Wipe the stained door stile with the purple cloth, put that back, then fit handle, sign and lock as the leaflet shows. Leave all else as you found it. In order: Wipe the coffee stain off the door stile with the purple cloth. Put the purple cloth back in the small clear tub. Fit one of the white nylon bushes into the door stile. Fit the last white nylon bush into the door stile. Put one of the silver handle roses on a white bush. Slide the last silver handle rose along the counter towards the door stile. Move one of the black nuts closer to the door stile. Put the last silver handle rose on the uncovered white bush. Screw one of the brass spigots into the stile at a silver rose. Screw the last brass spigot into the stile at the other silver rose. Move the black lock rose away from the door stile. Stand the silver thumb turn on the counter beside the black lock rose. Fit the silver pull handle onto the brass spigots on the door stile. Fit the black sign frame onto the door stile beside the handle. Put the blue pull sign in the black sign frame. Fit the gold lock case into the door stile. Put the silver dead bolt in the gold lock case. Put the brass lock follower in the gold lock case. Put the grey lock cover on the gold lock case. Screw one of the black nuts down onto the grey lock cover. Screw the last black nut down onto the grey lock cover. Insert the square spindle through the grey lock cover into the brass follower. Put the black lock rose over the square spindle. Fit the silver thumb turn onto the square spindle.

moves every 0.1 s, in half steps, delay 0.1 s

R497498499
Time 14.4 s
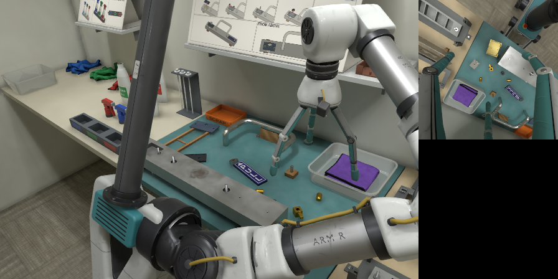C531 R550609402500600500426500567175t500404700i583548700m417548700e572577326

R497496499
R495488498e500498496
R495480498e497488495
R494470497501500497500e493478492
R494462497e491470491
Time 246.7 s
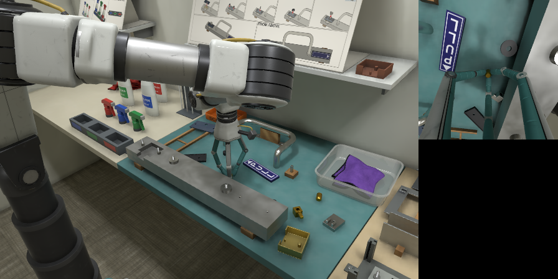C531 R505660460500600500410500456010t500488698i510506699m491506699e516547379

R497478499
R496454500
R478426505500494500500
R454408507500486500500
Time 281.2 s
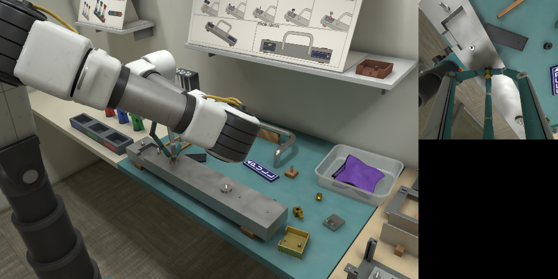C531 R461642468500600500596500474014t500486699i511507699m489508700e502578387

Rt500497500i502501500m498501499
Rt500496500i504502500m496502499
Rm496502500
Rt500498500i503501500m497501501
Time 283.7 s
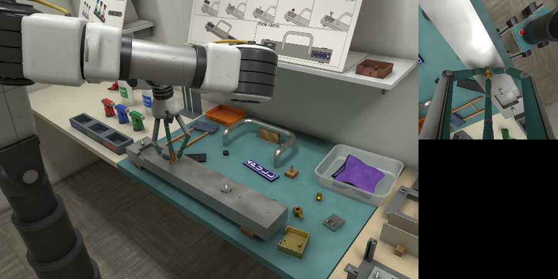C531 R461642468500600500400500507025t500481699i516510699m483510700e513550396

R496498502500360500500e507462512
R497498499500360500500
R497498499500360500500
R497498499500360500500
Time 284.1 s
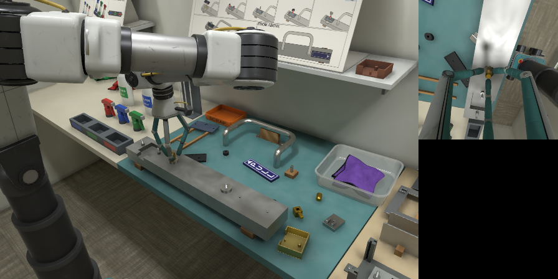C531 R461642468500600500425500434025t500481699i516510699m483510700e514544398

R496498500500360500500e503462514
R497498499500360500500
R498498501500360500500
R498498501500360500500
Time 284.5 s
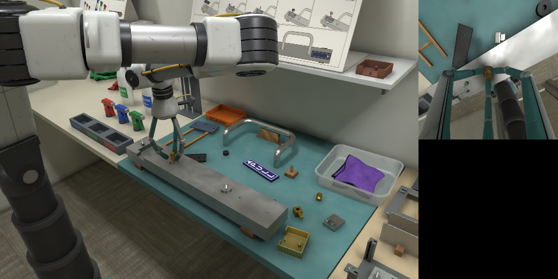C531 R461643468500600500485500401025t500481699i516510699m483510700e514540401

R497498499500384500500
R497498499500426500500
hold
hold
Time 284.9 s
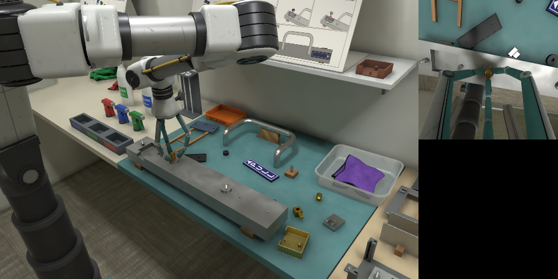C531 R461643468500600500550500413025t500481699i516510699m483510700e514535403

hold
hold
Rt500503500i499499500m503498500
Rt500505500i497498500m505497500
Rt500505500
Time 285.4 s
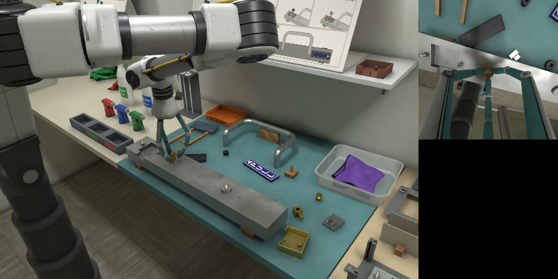C531 R461643468500600500554500416022t500483699i515509699m485509700e514535403

Rt500505500i497498500m505497500
Ri497498500
Rt500501500i497498501m501500500
Rt500504499i497498499m506497498
Rt500512496i488493495m515491494
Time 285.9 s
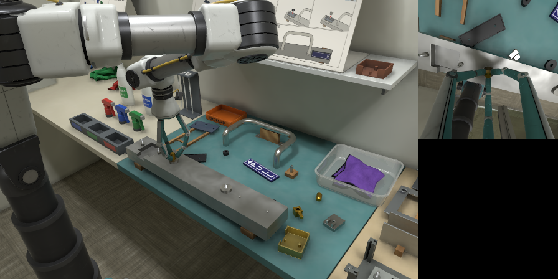C531 R461642468500600500554500416013t500487700i511507700m489507700e514535403

R498498501500506500500t500514495i487492494m516490493
R498498501500544500500t500511496i489493495m514491494
R498498501502586499500i491494496m512491495e503516485
R498498501502620499500t500509497m511491495
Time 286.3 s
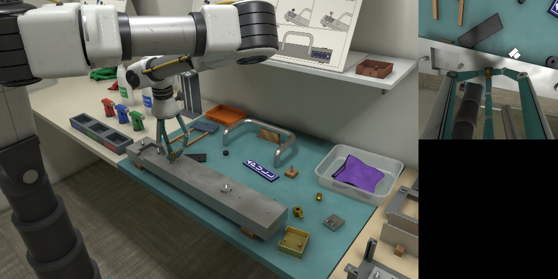C531 R461643468500600499543500410010t500489699i510506699m491507700e514535403

R498496501502632499500
R498498501500638500500t500510496i490494495m512490494
R498498501500638500500t500511496i488493495m514488494
R498498501499640498500t500513495i486492494m515487492
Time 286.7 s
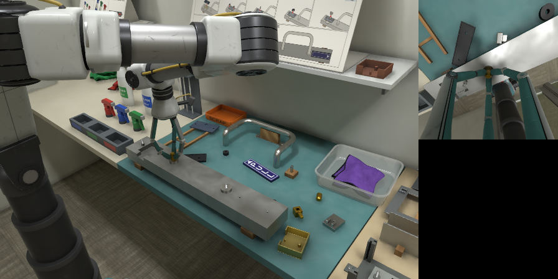C531 R461643468500600500462500407010t500489699i510506699m491507700e514542399

R498496501499640498500t500515495i483490493m518485491e499530482
R498496501499640498500t500515494i483489492
R498496501500638500500i482489492m519485490
R497496499500638500500
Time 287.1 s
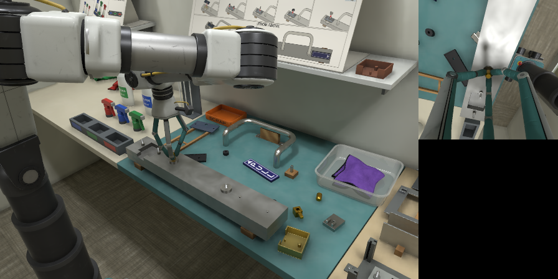C531 R461643468500600500408500462009t500489699i510506699m491507699e513548397

R497496499500640500500
R497496499499640498500t500516494i481488491m519483490e495532482
R498496501499640498500t500517494i480488491
R497496499499638498500
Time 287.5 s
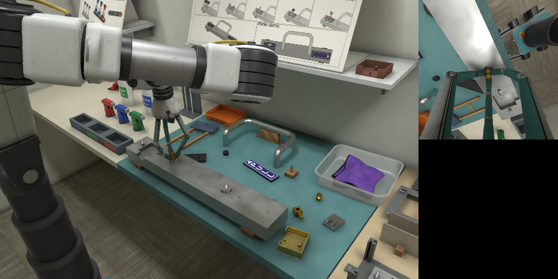C531 R461643468500600500408500539009t500489699i510506698m491507699e512554395

R497496499500638500500
R497496499502640499500e493530483
R497496499500640500500
R498496501500640500500
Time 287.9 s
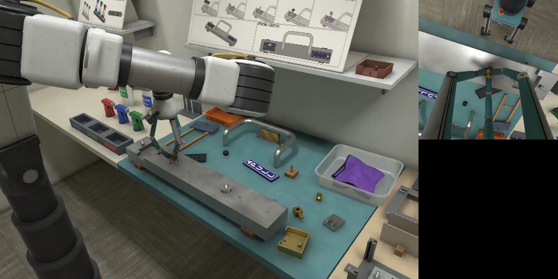C531 R461643468500600500462500593009t500489699i510506698m491506699e511559393

R498496501500640500500t500517494i481489492m518483491
R498496501500640500500
R497496499499632498500
R497496499499594498500t500511496i488494495m511487494e493520490
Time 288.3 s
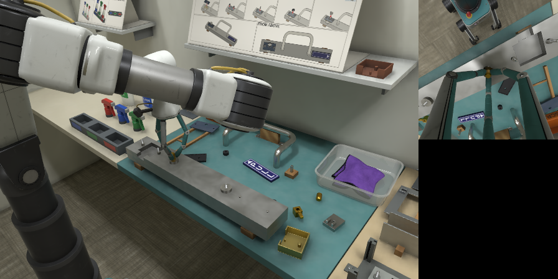C531 R461643468500600500530500595009t500488699i510505699m491506699e509564391

R497496499500552500500i489494495m510487494
hold
R496496500500506500500i488495495
Rt500514495i485494494m513486493
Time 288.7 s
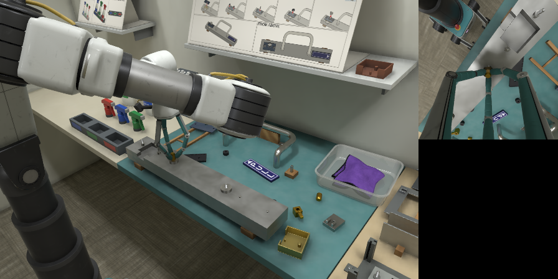C531 R461643468500600500558500581010t500488699i511505699m491506699e508567390

Rt500516494i482492492m515484491
Rt500518493i480491491m517482490
R497496499502516499500
R497496499502546499500m518482490
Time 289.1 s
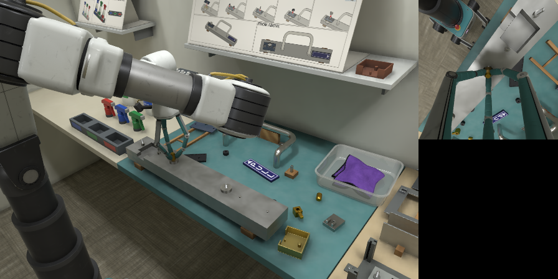C531 R461643468500600500559500581009t500488699i510505698m491506699e508567390

R497494499500558500500i480490491m518481489
R496494500500546500500t500518493
R496496502
Ri478491490
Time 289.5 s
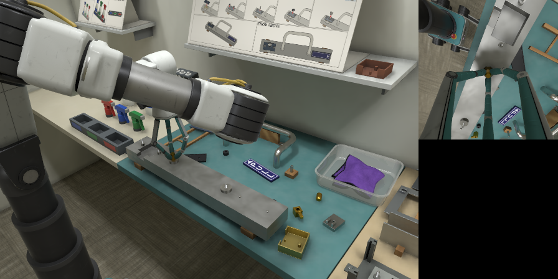C531 R461643468500600500578500562009t500489699i511505698m490503699e507570389

Rt500519493i477491490m520484490
R496494502i476490489m521484489
R496494502500504500500
R496494502500530500500m521485490
R496494502500556500500i476490490
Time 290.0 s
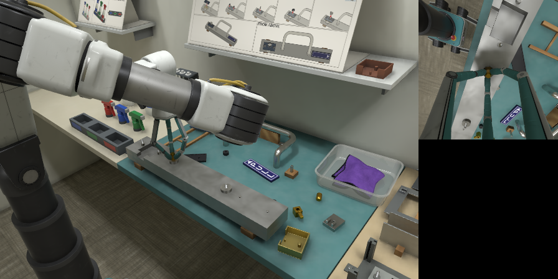C531 R461643468500600500580500560009t500489699i511505698m490503699e506570389

R496494502500554500500i476491490
hold
Rt500518493i476492490m519484490
Rt500517493i476493490m518484490
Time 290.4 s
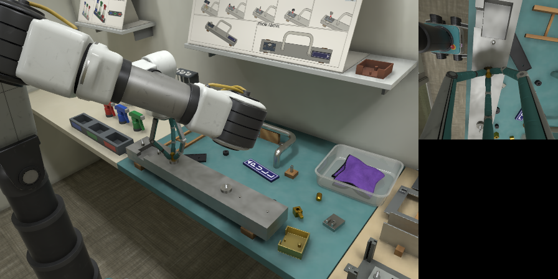C531 R461643467500600499592501539009t500489699i512504699m492505699e505572389

Rt500517494i476494491m517484491
Rt500516494
R497496504502518499500t500517494i476494490
R497496504502546499500e497506495
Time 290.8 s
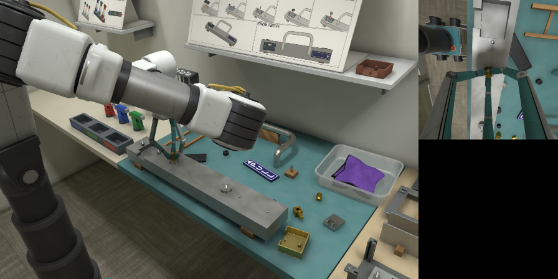C531 R461643467500600499593501537009t500489699i512504699m492505699e505572388

R497496504502558499500
R497494504500544500500t501516494i476496490m516484491
hold
Rt501516494i476498491m517481490
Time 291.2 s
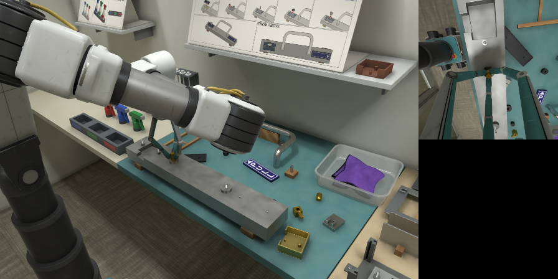C531 R461643468500600500599500513009t500489699i511503698m491507699e504574388

Rt501517494i475498491m518480490
hold
R498496501502506499500i474498490m518479489
R498496501501524497500
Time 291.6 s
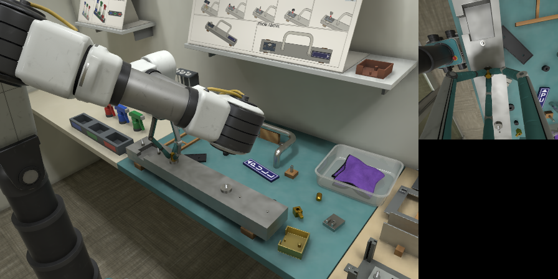C531 R461643468500600500599500510009t500489699i511503698m491506699e504574388

R498496501501546497500t501516494i475500491m517479490
R498496501500564500500
R498494501500568500500
R500496500500552500500t501516494i474502491m515477489
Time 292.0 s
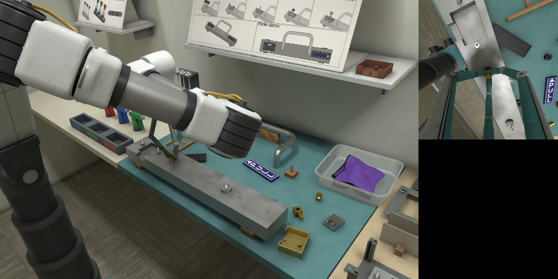C531 R460643468500600500598500481009t500490699i511502698m492508699e503577388

hold
Rt501515495i475504492m513475490
hold
hold
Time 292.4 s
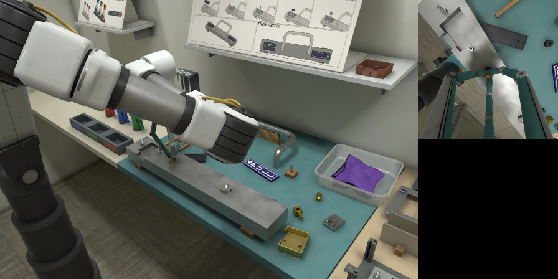C531 R461643468500600500595500469009t500489699i510501698m492508699e502578387

Rt501511496i485497495m513486493
Rt500504499i494501498m504493498
Rt500499500i500501500m499500500
R498496501t500499500i501502500m498500500
Rt500499500i501502500m498500500
Rt500499500i502502500m498501500
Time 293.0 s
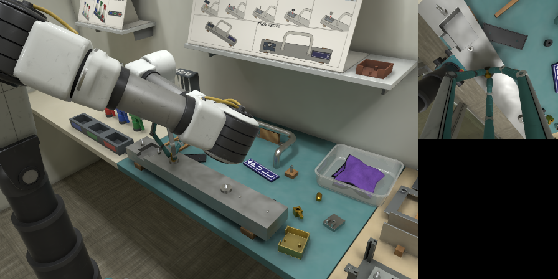C531 R461643468500600500595500469013t500487699i512501698m490510700e502578387

Rt500495500i504504500m494502500
Rt500488500i509508501m489504500
Rt500490500i507508501m491503500
Ri505506501m494501500
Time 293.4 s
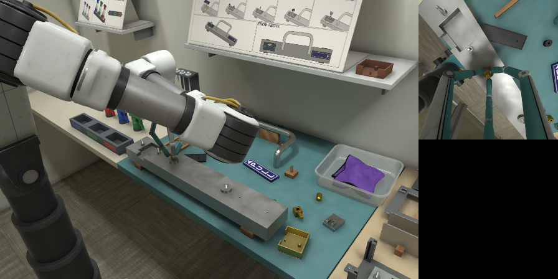C531 R461643468500600500595500469031t500477700i519508699m482513700e502578387

hold
hold
R497498499
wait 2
Ri500501500
hold
R497496499
R497490499
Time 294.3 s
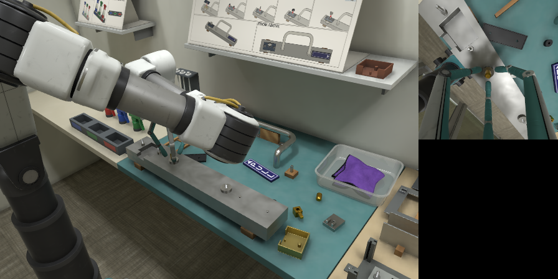C531 R461643468500600500595500469038t500475699i522513700m478513700e502578387

R497472499
R500452500e514476501
R513426495504500498500e524462494
R534412486505498497500
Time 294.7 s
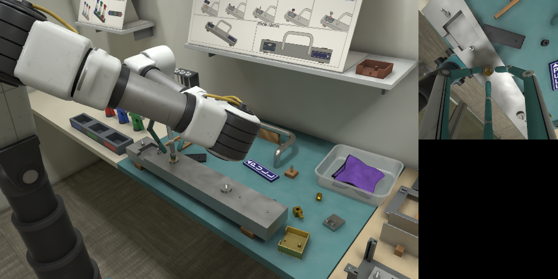C531 R461636468500600500595500469038t500475699i522513700m478513700e504575388

R568428470511496494500
R598456458517496493500
R618484449520494491500
R627494445522494490500
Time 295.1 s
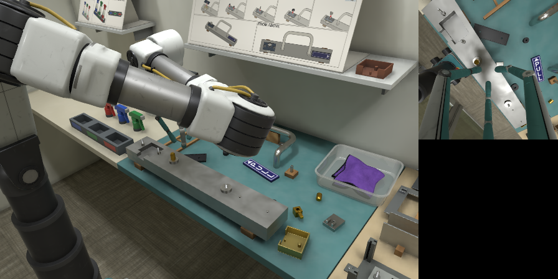C531 R473628464503600507596499471038t500475699i522513700m478513700e508570380

R630496445521494489500
R631498447521494489500e501432356
R631498447521494489500
R631498447521494489500
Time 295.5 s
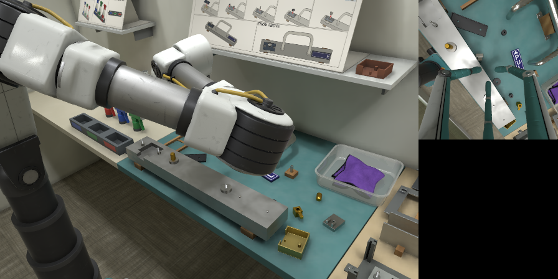C531 R498627455508597521597497474038t500475699i522513700m478513700e510558351

R631498444521494489500
R632498446521494489500
R632498446523494488500
R631498447523496488500
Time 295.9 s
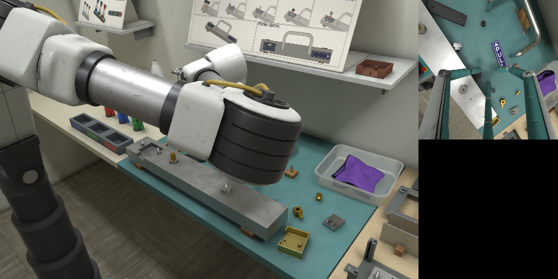C531 R517627448513594531597495477038t500475699i522513700m478513700e507550337

R631498447523496488500
R630498445521496489500
R631500444520494487500
R632500446522494486500
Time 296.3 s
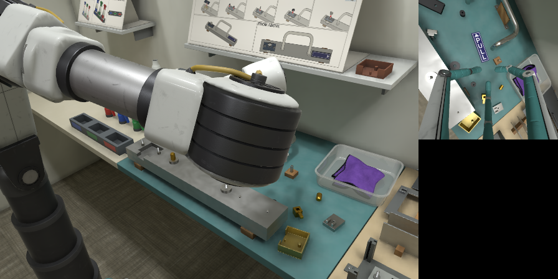C531 R542627439518588544597491479038t500475699i522513700m478513700e503538323

R631504447522496486500
R626512447520496487500
R602546458517498489500
R576582468511498492500
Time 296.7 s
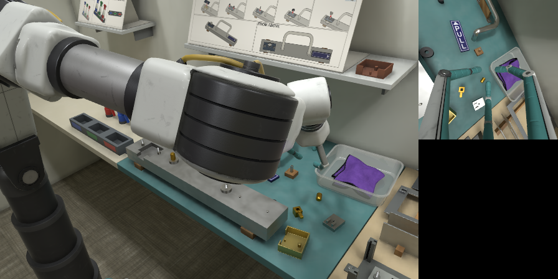C531 R564629431522581554597487480038t500475699i522513700m478513700e501535320

R541614482
R519622492e509562534
R501608497e509554534
R497580499
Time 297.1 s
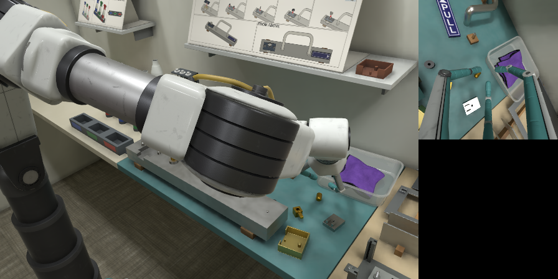C531 R569646429523579556597486481038t500475699i522513700m478513700e502542324

R496546500
hold
R494506501502500499500
R496498500
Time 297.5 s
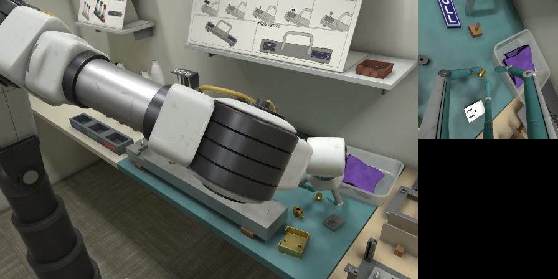C531 R570655429523579557597485481038t500475699i522513700m478513700e503548327

hold
hold
hold
Rt500501500i490494500m511494500
hold
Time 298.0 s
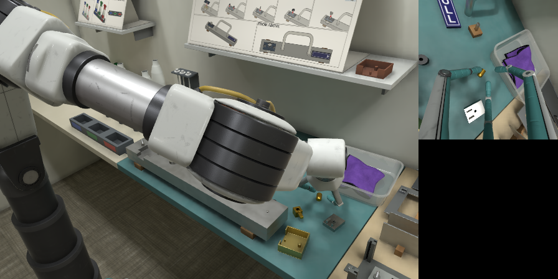C531 R570655429523579557597485481038t500475699i522513700m478513700e503548327

hold
hold
hold
hold
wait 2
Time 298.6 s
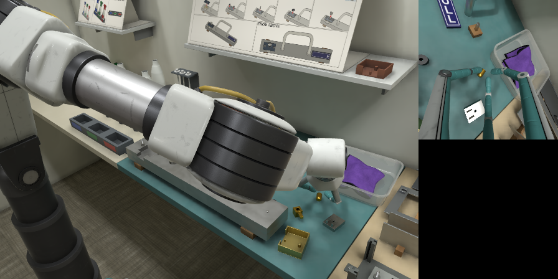C531 R570655429523579557597485481021t500476699i512507700m489507700e503548327

hold
hold
hold
R493496499
hold
hold
R494496501
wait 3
R494514501
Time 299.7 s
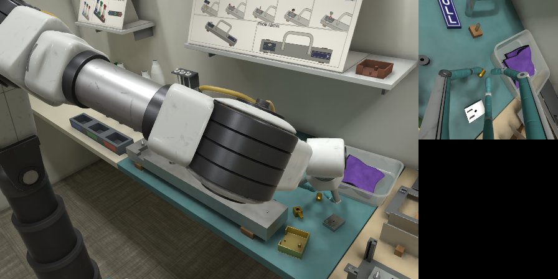C531 R569654429523579557597485481021t500476699i512507700m489507700e503547327

R494528501
R494540501500498500500
R496536500
R496524500
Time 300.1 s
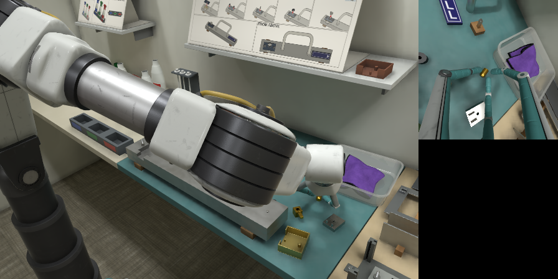C531 R569660429523579557597485481021t500476699i512507700m489507700e503551329

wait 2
Rm498500500
R496498502m497500500
Rm495500501
Rt500505501i498499500m502496501
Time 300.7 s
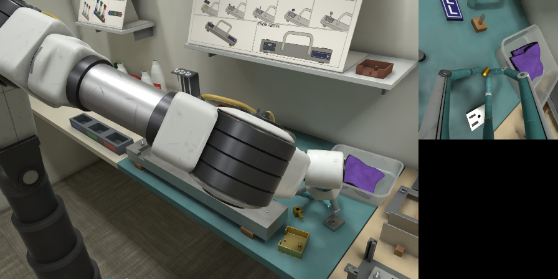C531 R569662429523579557597485481020t500476699i512507700m490506699e503552329

hold
Rt500505500i498499500
Rt500507499m503497501
Rt500509498m504497500
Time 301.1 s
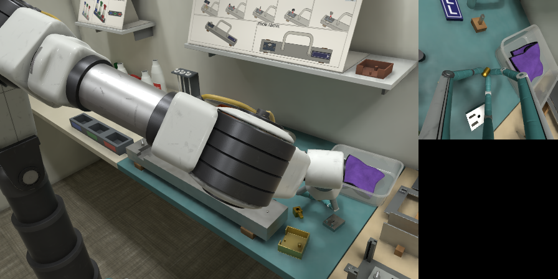C531 R569662429523579557597485481014t500480700i510506700m492505700e503552329

Rt500509498m504496500
Rt500510497m505493498
Ri500499500m504491497
hold
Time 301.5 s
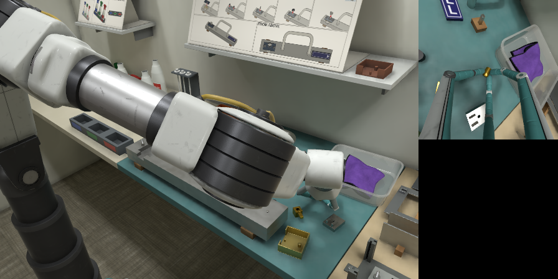C531 R569662429523579557597485481012t500484700i510506700m494507701e503552330

Ri500498500m503492498
hold
hold
R496484500
R496472500
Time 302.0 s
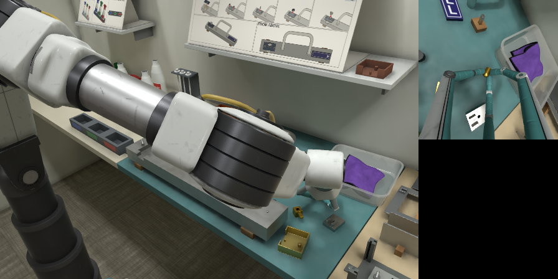C531 R569662429523579557597485481012t500484700i510506700m493507702e503552329

R496470500
Rt500501500i499500499
hold
Rt500503500
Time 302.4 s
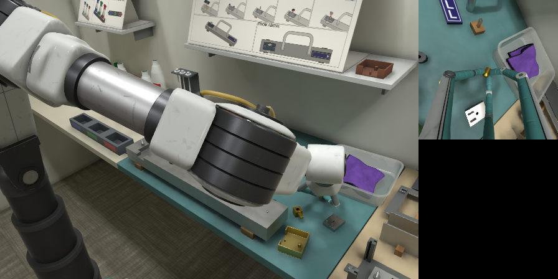C531 R569658429523579557597485481012t500483700i509505699m493506702e503550328

Rt500506499
Rt500509498m503493498
R494496501495498496500t500509497
R493494504490492490500
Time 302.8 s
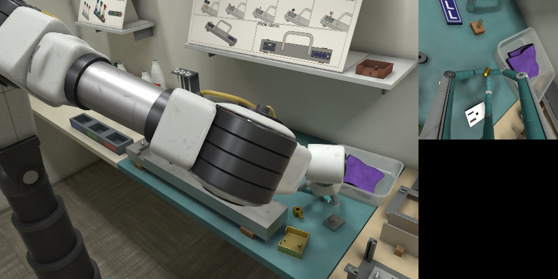C531 R569658429523579557597485482012t500483700i509505699m492506702e503550328

R488492507479484482500
R485490510468474474500
R483488514459466470500
R484486516452462467500
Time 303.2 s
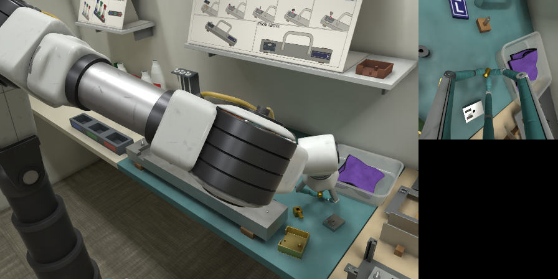C531 R568658430526583549596474494012t500484700i509506699m491507702e503550329

R484484513451460468500
R484484513449458469500
R483486514446456472500
R485486515444456473500
